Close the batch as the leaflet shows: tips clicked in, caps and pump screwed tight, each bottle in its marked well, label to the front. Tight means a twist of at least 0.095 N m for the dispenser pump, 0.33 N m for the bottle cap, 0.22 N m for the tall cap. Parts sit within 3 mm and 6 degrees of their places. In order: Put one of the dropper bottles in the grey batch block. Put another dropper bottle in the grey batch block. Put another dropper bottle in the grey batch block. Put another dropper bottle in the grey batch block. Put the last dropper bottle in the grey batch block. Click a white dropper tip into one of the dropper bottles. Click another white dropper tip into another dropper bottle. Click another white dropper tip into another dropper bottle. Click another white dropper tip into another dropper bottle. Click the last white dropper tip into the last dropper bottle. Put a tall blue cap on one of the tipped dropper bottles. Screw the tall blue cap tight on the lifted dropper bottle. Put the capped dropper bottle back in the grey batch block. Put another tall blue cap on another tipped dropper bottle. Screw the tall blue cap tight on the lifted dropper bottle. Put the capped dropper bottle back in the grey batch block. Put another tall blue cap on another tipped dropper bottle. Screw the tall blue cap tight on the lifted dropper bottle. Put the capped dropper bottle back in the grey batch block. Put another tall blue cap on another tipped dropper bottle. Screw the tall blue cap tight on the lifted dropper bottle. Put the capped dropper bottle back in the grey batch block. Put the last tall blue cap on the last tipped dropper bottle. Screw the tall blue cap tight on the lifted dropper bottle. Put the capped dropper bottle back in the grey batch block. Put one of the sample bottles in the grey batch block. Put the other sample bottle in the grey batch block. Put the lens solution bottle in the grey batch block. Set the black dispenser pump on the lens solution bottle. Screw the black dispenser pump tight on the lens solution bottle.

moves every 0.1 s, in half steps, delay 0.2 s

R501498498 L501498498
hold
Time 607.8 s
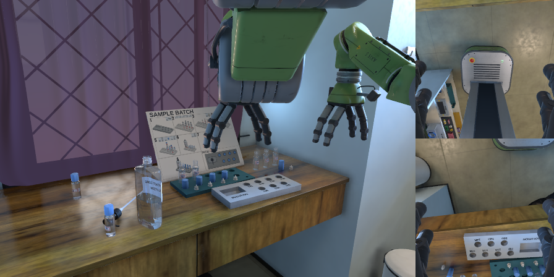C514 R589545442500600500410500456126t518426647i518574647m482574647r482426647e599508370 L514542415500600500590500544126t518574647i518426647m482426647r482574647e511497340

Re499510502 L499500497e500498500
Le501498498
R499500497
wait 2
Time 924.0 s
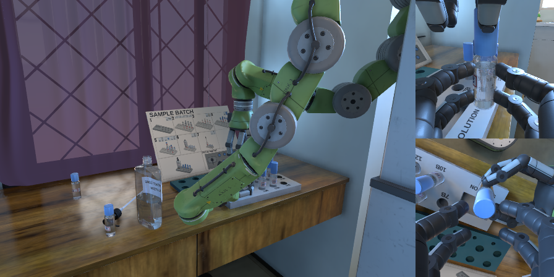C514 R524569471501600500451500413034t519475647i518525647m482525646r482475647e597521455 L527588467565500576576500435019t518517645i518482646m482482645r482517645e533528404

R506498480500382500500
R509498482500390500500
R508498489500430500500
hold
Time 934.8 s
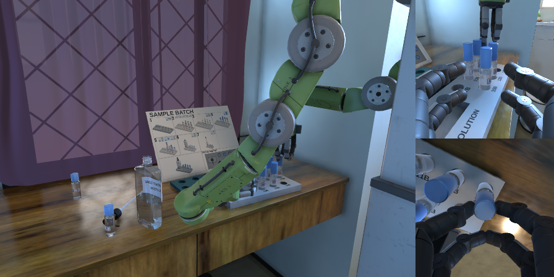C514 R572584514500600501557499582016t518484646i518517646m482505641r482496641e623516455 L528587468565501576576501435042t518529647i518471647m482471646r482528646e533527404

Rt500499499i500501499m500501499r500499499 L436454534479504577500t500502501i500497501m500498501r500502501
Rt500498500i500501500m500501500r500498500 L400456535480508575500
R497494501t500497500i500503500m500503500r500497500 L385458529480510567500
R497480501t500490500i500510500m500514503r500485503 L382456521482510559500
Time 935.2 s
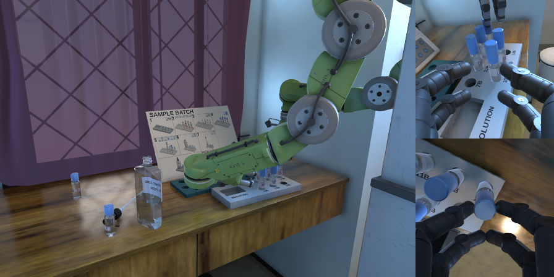C514 R572584514500600501557499582021t518482646i518519646m482508642r482493642e623516455 L525582472557535575571524434030t518523646i518477646m482477646r482524646e551523396

R500468500t500489500i500511500m500519503r500480504 L385450511482512554500
R504462497m500518503r500481504 L389444499481510551500
R497462505504494502500m500512502r500488502 L394438491481508549500
R480462524512482507500r500494501 L398436483480506546500
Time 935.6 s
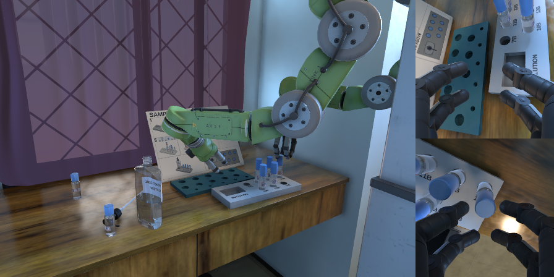C514 R571581514500600501557499582037t518473646i518527646m482518644r482482644e623515455 L500574476539566564550542425038t518527647i518473647m482473646r482527646e543521400

R461460543520466513500m500503501 L399434477479504543500
R444450561526454523500r500498501 L401434469477502538500
R438444560527450539500m500501500 L405434460477500535500
R442442539520452561500m500501500r500499500e508504498 L408436451474498531500e458486518
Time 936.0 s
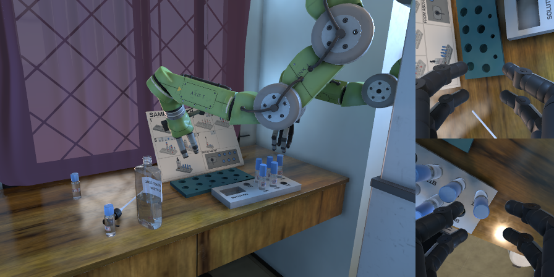C514 R567573519494599509546495589045t518469646i518531646m482530646r482470646e622514456 L478561473517584551532545416038t518527647i518473647m482473646r482527646e534518405

R457444513512460579500 L413438442473494529500
R474442488506470590500 L415444434472492526500
R495442472508478595500 L415458425471490521500
R512442470515486594500 L417480417470490513500
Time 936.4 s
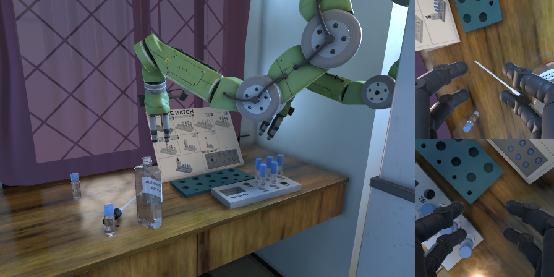C514 R554561528453587513517494598045t518469646i518531646m482531646r482469647e625516455 L457548463496593536524536410038t518527647i518473647m482473646r482527646e526514408

R533454472527496589500 L421508414472488505500
R560482478541508581500 L429544416477486497500
R579518476545518565500 L441574423480486491500
R584556470538522543500 L456596433484488487500
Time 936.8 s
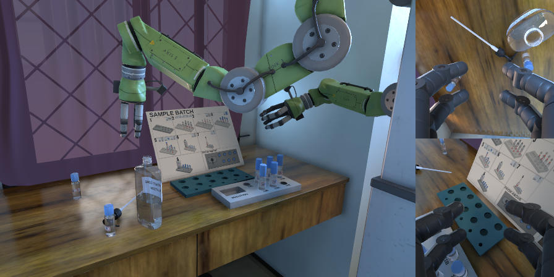C514 R554548522409540512509491599045t518469646i518531646m482531646r482469646e631520441 L439543446484597516527520406038t518527647i518473647m482473646r482527646e516511410

R578582460526518523500 L471606439489490487500
R567594452512510511500 L483614443491490486500
R557596440501500507500 L492610448493492487500
R549592431489492508500 L500592457496494491500
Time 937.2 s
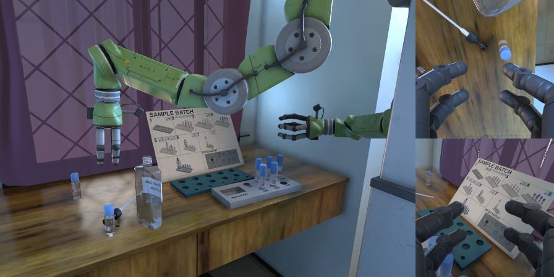C514 R570557517404504529527471592045t518469646i518531646m482531646r482469646e629523428 L429561431492600504537506407038t518527647i518473647m482473646r482527646e507512409

R544586422478486507500 L505566469497496494500
R543578412469482506500 L507536483
R539568410467478507500
R532550420468478508500
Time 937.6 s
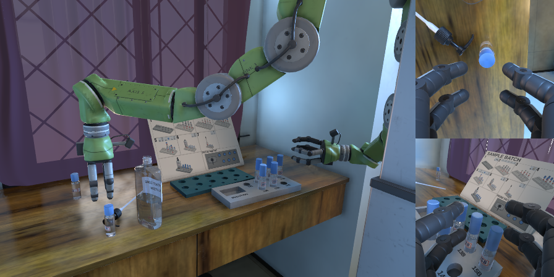C514 R580575504403500526525477594045t518469646i518531646m482531646r482469646e624526431 L427580422500600500541500409038t518527647i518473647m482473646r482527646e503514408

R522532439477482506500
R511516467486490501500
hold
hold
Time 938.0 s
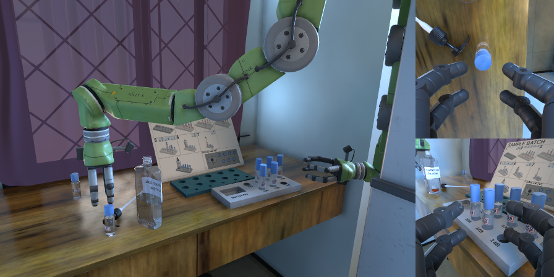C514 R587586487401499513513498599045t518469646i518531646m482531646r482469646e623528438 L428581421500600499541499409038t518527647i518473647m482473646r482527646e503515408

hold
L500518500
L497538501
L497544501
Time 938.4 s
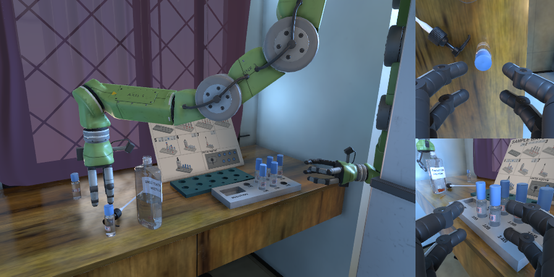C514 R587587486401500511511500599045t518469646i518531646m482531646r482469646e623528438 L428582421500600499541499409038t518527647i518473647m482473646r482527646e503515408

R501500498 L498538499t500497500i500503500m500502500r500498500
L501522498t500491500i500509500m500508500r500492500
Lt500496499i500506499m500505499r500495499
Lt500483493i500525490m500525491r500475491
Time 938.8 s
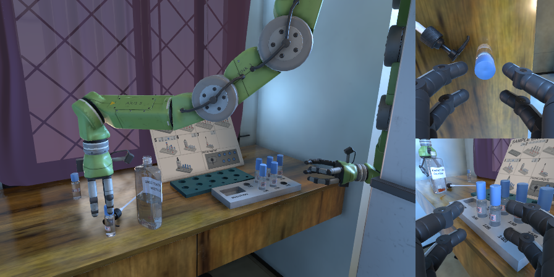C514 R587587486401500511511501599045t518469646i518531646m482531646r482469646e623528438 L427590422500600499541499409038t518527647i518473647m482473646r482527646e501515408

Lt500497500i500503500m500502500r500498500
Lt500503501i500497501m500501502r500499502
Lt500492498i500512496m500505499r500495499
L503498499t500476488i500535481m500530483r500470483
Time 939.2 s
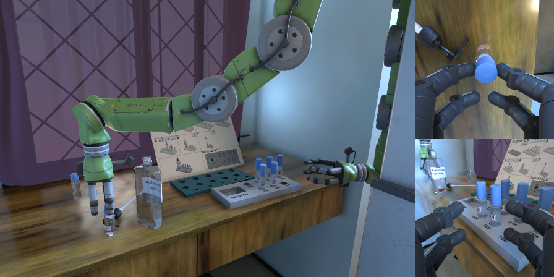C514 R587587486401500511511501599045t518469646i518531646m482531646r482469646e623528438 L427591421500600499541499409019t518518645i518483645m482490642r482510642e501515408

L503494499t500465480i500547468m500544468r500456468
L504474502500498500500t500469483i500541474m500531479r500470479
L502452508500494500500t500474487i500535480m500524486r500477486
L505432532500488500500t500480492i500527488m500516493r500484493
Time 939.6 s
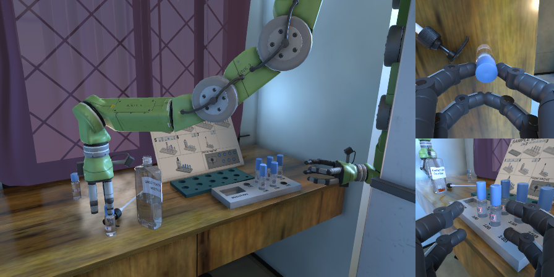C514 R587587486401500511511501599045t518469646i518531646m482531646r482469646e623528438 L427591421500600499541499409017t518518645i518485645m482495641r482505641e502515408

L505422562500482500500t500481492i500526488m500515493r500486493
L507432592500480500500t500482492i500526488r500486493
L512450609501480498500t500484493i500524489m500512493r500487494
L522462614501480498500t500485494i500522491m500510495r500490495
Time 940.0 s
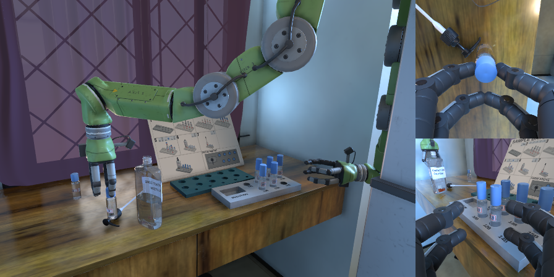C514 R587587486401500511511500599045t518469646i518531646m482531646r482469646e623528438 L427578428499600499548500412017t519517645i518484645m482495642r482505642e502513410

L536462610501478498500t500486495i500520492m500509496r500491496
L562464597501478498500t500487495i500519492m500508496r500492496
L584464580502480501500t500490496i500515494m500504498r500496498
L602468559502480501500t500492497i500512495m500501499r500499499
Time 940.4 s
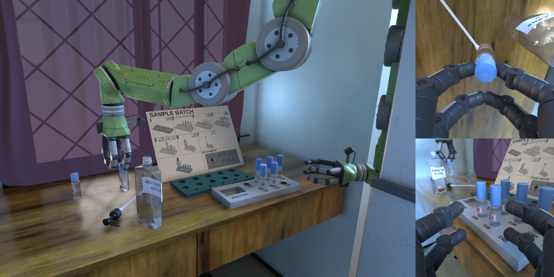C514 R587587486401500511511501599045t518469646i518531646m482531646r482469646e623528438 L431570451500600499561499421018t519517646i518484646m482495642r482506642e501508419

L612472545501480498500t500491497i500513495m500502499r500498499
L617474536501480498500t500489496i500515494m500505498r500495498
L619476532501480498500t500487495i500518493m500507497r500492497
L619476532501478498500t500489496i500516494m500506498r500494498
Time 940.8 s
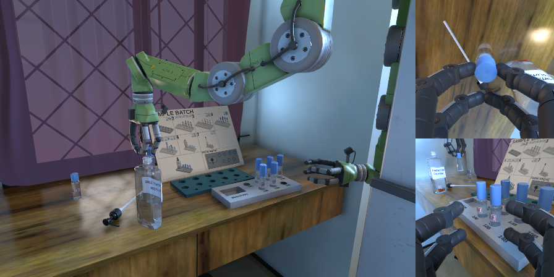C514 R587587486401500511511501599045t518469646i518531646m482531646r482469646e623528438 L450563465499600499572500431018t519518646i518484646m482494642r482507642e513508421

L619476532501478498500t500490497i500514495m500504499r500496499
L619476532499480497500t500492497i500512496m500502499r500499499
L620476530500480496500t500493498i500511497m500501500r500499500
L619478528500480496500t500496498i500506498m500496501r500504501
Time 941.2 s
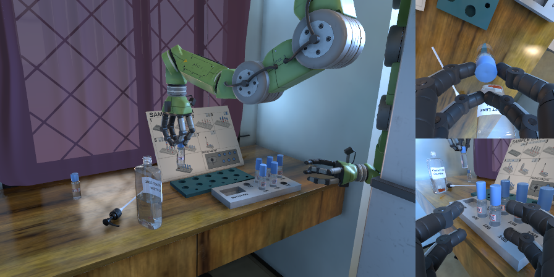C514 R587587486401500511511501599045t518469646i518531646m482531646r482469646e623528438 L475558473499600500582501443018t519518646i518484646m482494643r482506643e527507417

L620480526501478498500t500494498i500509497m500499500r500501500
L622482522501478498500t500495499i500507498m500497501r500503501
L622486518501480498500t500492497i500511496m500503499r500497499
L622492514499480497500t500489496i500515494m500506497r500494497
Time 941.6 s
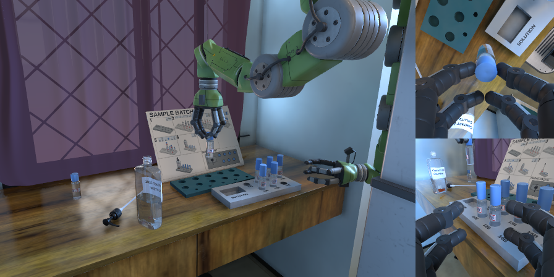C514 R587587486401500511511501599045t518469646i518531646m482531646r482469646e623528438 L499553480499600500590501455019t519518646i518483646m482492644r482509643e536503413

L624496510499480497500t500493498i500509497m500501500r500499500
L624500506500478496500t500494498
L624504501502478496500i500510497
L625506499501480498500t500496498i500506498m500497501r500503501
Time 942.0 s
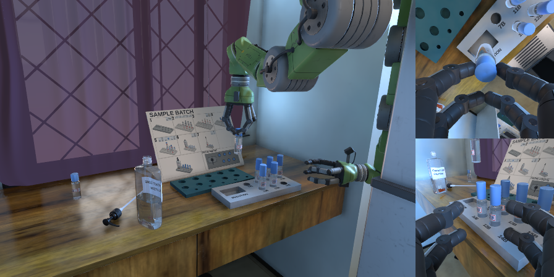C514 R587587486401500511511501599045t518469646i518531646m482531646r482469646e623528438 L525551483499600499595501469019t519518646i518483646m482493643r482507642e541499409

L625508499501480498500m500497501r500503501
L622518497499480497500
L617530497499480497500t500492498i500510496m500503499r500497499
L612550494501478498500t500488496i500517493m500510496r500490496
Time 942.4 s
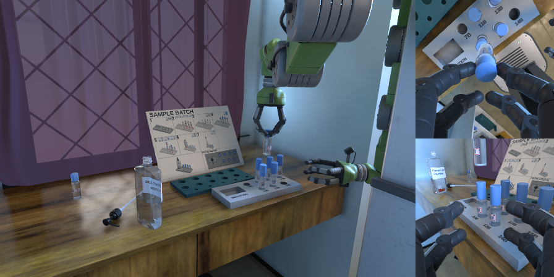C514 R587587486401500511511501599045t518469646i518531646m482531646r482469646e623528438 L551552484499600500599501484019t519519646i518483646m482491644r482509644e544497408

L603562494502480496500t500487495i500518492m500511495r500489495
L584564491502486496500t500493497i500511496m500501499r500499499
L566560492502492496500t500498499i500504499m500494502r500506502
L549550493501496498500t500496498i500506498m500496501r500504501
